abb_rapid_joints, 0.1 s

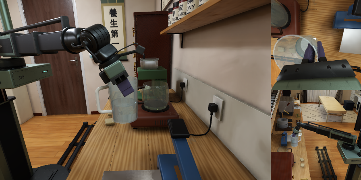R joints 32 146 146 22 -73 131, 715 -346 248, 44 14 -89, 24 -97 -3, 13. Torso joints 741. Camera 748 -807 379, -1 96 -28, 100 0 -3
MoveAbsJ [32.4,146.4,146.4,21.7,-72.8,130.9], vmax, fine, tool0;
g_MoveTo 12.8;
Set_torso [741.0];

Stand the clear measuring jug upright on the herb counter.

MoveAbsJ [32.4,146.8,146.7,21.5,-72.9,131.0], vmax, fine, tool0;
g_MoveTo 0.2;
Set_torso [714.0];
